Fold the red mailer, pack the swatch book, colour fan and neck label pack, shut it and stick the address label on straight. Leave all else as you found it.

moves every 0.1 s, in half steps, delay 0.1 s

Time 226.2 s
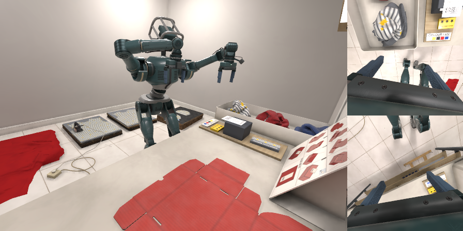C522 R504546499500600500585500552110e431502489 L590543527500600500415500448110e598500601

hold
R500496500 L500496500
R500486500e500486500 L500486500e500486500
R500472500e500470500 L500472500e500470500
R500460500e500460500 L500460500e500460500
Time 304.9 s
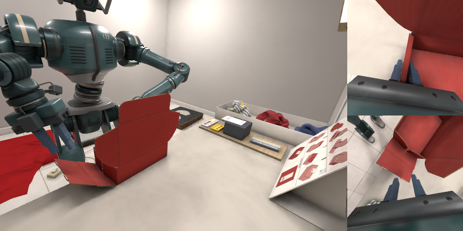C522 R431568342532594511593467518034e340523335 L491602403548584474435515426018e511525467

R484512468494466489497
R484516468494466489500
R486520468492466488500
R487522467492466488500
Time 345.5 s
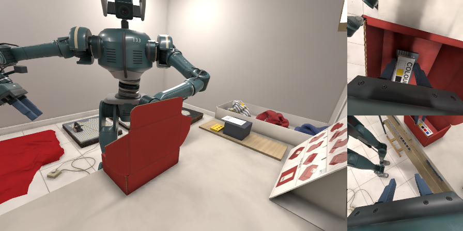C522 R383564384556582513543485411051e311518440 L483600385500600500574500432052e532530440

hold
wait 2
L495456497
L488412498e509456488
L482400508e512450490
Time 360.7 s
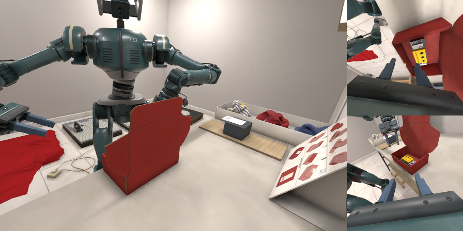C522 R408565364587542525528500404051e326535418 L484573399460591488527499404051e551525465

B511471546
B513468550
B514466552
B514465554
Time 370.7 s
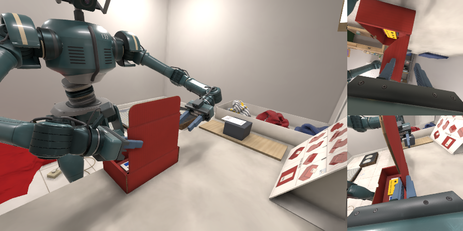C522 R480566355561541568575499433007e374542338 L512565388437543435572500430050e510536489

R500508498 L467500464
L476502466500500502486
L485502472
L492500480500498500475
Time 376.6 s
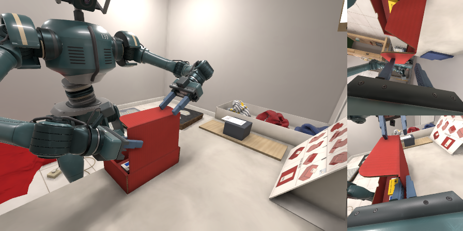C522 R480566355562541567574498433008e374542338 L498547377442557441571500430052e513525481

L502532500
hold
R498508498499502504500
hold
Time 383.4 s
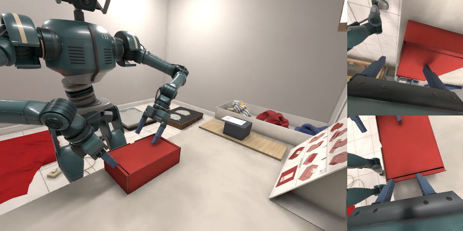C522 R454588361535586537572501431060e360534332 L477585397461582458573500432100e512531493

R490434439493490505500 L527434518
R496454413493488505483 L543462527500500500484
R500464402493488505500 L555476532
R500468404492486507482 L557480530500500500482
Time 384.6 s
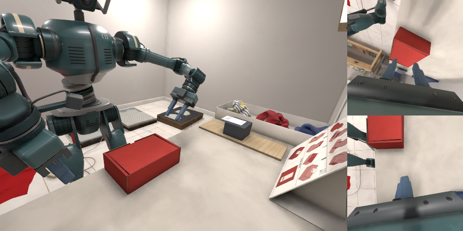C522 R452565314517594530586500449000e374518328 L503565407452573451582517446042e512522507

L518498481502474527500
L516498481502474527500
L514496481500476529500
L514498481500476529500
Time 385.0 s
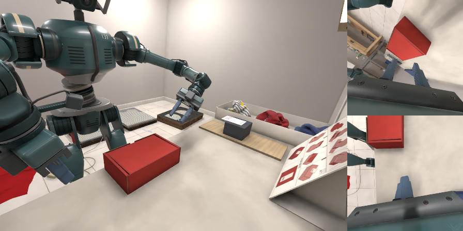C522 R452565314517594529586500449000e374518328 L507564403448563443585536462042e512524506

L514498481500476529500
L514498481501474527500
L514498481502474527500
L515496479502476529500
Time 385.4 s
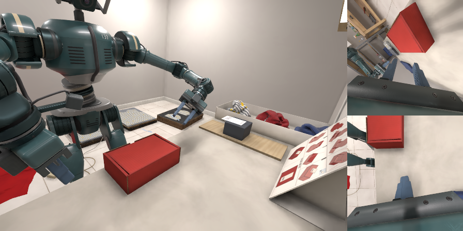C522 R452565314517594529586500449000e374518328 L511564399447552433581555478042e511527505

L515498479500476529500
L512498480500476529500e498504500
L514498481502476529500e498504500
L514498481502474527500
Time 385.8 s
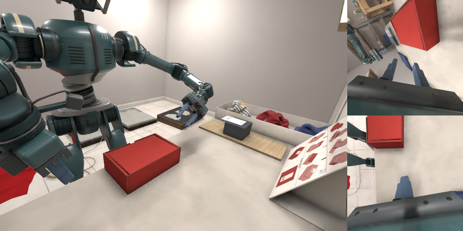C522 R452565314517594529586500449000e374518328 L514563394450541424569572493042e510530504

L512498480501474527500
L514496481500476529500
L514496481500476529500
L515498479502474529500
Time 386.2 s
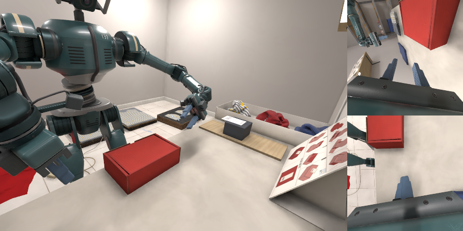C522 R452565314517594529586500449000e374518328 L517562390457531415552585505042e510532504

L515498479502474529500
L512498480501476527500
L512498480501476527500
L514498481502476529500
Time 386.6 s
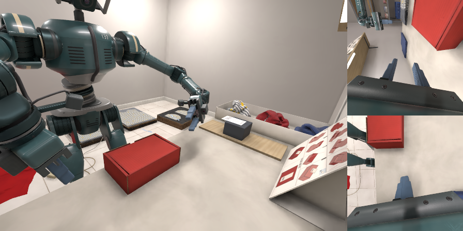C522 R452565314517594529586500449000e374518328 L520562385468524408531594514042e509534504

L514498481502476529500
L514498481500474529500
L514498481501474527500
L514496482501478525500
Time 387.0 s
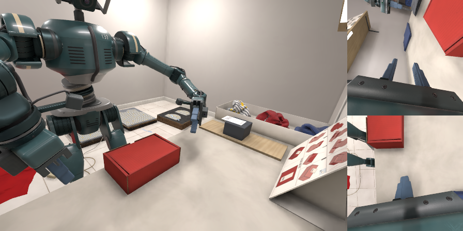C522 R452565314517594529586500449000e374518328 L523561381481519404506598518042e508535503

L509498488501486516500
hold
hold
hold
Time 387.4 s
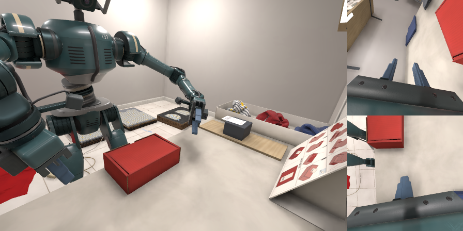C522 R452565314517594529586500449000e374518328 L525561378489518402491598519042e508536502

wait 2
B501503503
B501508508
B502513514
L502500502 B503518520
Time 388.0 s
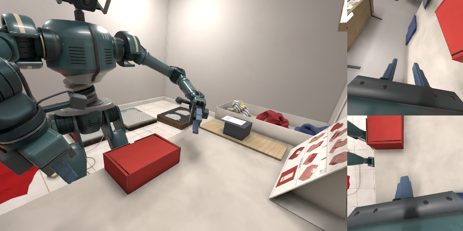C522 R454565315517594530586500450000e377518329 L527561381490518402491598519042e509536504

B505522525
R502500500 B505527529
B505530533
B506533536
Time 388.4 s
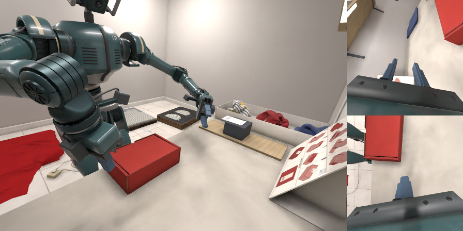C522 R472565326515594531590500456000e393518334 L539561397497518402490598518042e512536519

B506534538
B506536539
B506536539
B506536539
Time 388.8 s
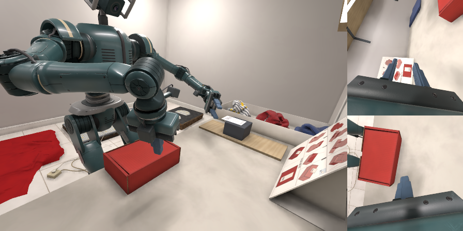C522 R499565346511594532594500467000e419518345 L557561424509518402488598517042e516536542

B506535538
B506532536
B505529533
B504526529
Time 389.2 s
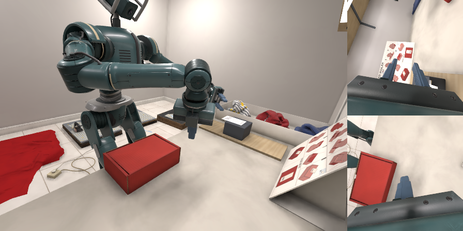C522 R523565369507594533598500478000e444518359 L572561453520518404486598515042e517536566

B504522524
B504518519
B503513514
B501507508
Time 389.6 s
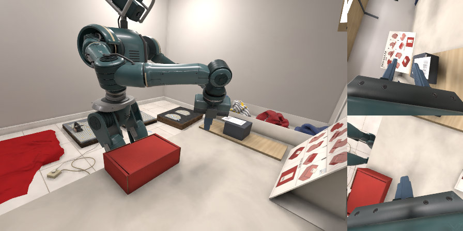C522 R536565384505594533599500485000e459518369 L578561472527518405485598514042e516536581

hold
hold
hold
hold
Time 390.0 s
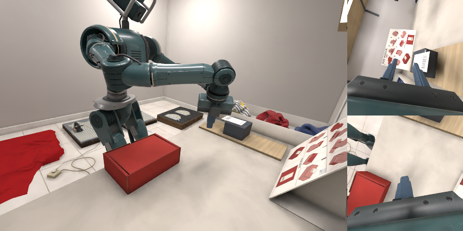C522 R539565389504594534599500487000e462518371 L580561477529518406485598514042e516536584

hold
hold
L500538502
L499576504500500500497
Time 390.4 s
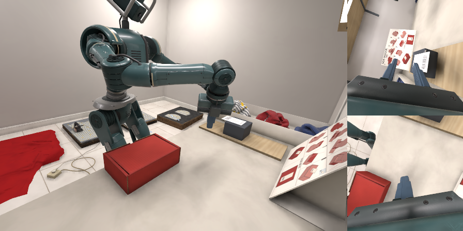C522 R539565389504594534599500487000e462518371 L580561477529518406485598514042e516536584

L500586502
L501574496
L505552487
L509530477
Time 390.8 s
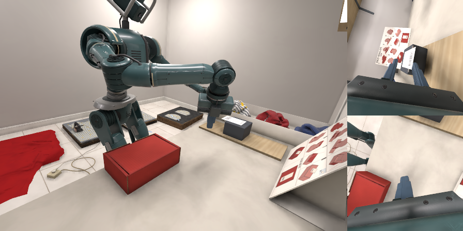C522 R539565389504594534599500487000e462518371 L580577477529518406485598514039e512546579

L510516473
L510506471
L510502471
L511502476
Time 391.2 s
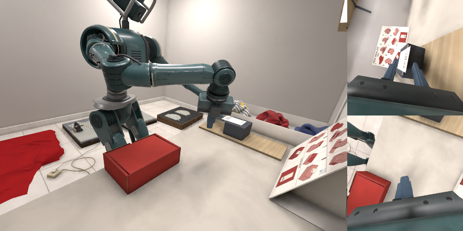C522 R539565389504594534599500487000e462518371 L582582472529517406485598514039e514549572

L506502483
hold
hold
hold
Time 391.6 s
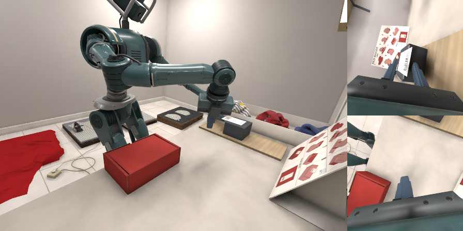C522 R539565389504594534599500487000e462518371 L584582468529518406485598514039e515549568

L500500500500500500461
hold
hold
hold
hold
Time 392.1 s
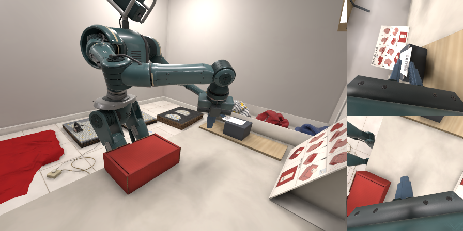C522 R539565389504594534599500487000e462518371 L584582468529518406485598514016e515549569

hold
hold
hold
hold
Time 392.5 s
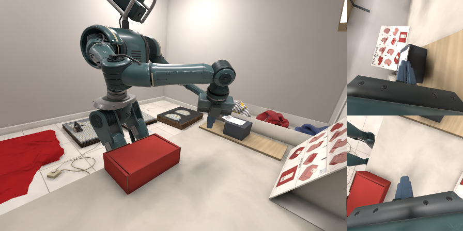C522 R539565389504594534599500487000e462518371 L584582468529518406485598514000e515549569

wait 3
L498500498
hold
hold
L496486499
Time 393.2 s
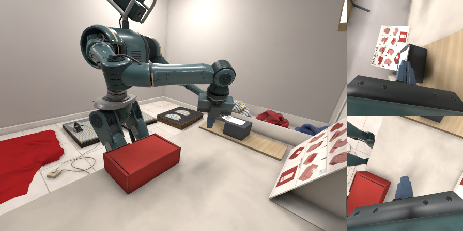C522 R539565389504594534599500487000e462518371 L584582468529518406485598514000e515549569

L493470503
L488452510
L482438517500498500500
L468434506500494502500
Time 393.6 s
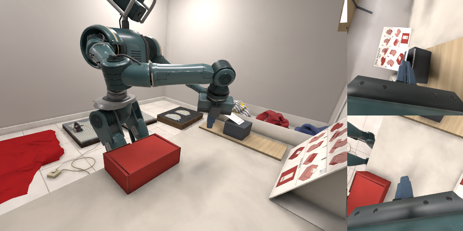C522 R539565389504594534599500487000e462518371 L582574470529518406485598514000e516546573

L453438490500490500500
L439456469500484500500
L433476451498478500500
L431488440498476500500
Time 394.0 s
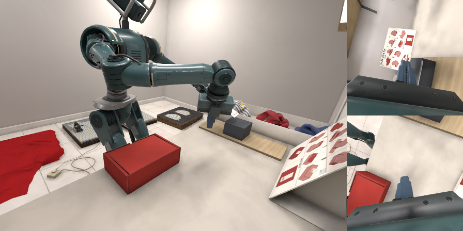C522 R539565389504594534599500487000e462518371 L570563466538518409483598513000e517537581

L431494439500476500500
L431496439500476500500
L431500439500474500500
L434500437500474500500
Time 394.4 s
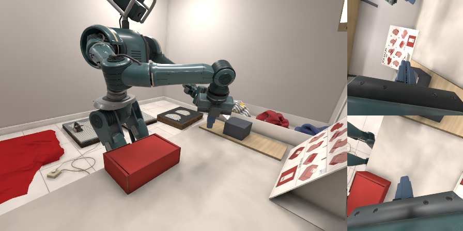C522 R539565389504594534599500487000e462518371 L555561452554518418481598509000e520539573

L434500437500476498500
L432500437500476498500
L433498439500474500500
L433498439500474500500e467544385
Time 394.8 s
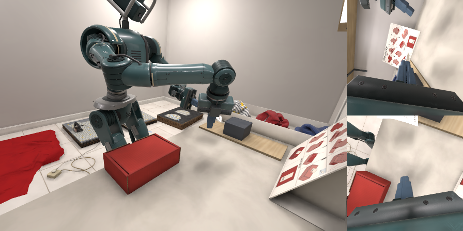C522 R539565389504594534599500487000e462518371 L540561438568518429480598505000e518551553

L437500442500476500500e462534390
L460500465500484500500
L488500489
hold
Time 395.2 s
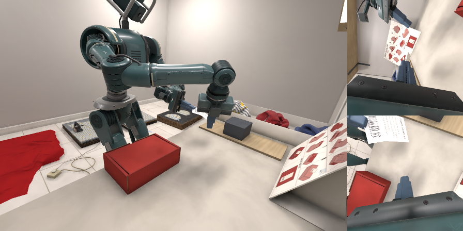C522 R539565389504594534599500487000e462518371 L529561428578518440479598502000e511559532

hold
hold
hold
B500500497
